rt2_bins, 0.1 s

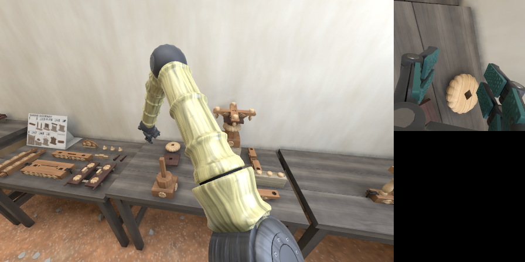R 854 -677 164, 44 -47 -76, -13 -88 46, 66. Base. Head -58 31. Camera 99 -76 753, 46 -73 -51, -85 -53 0

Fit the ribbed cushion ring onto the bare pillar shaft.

0 128 124 127 127 129 113 105 128 128 128 128 128
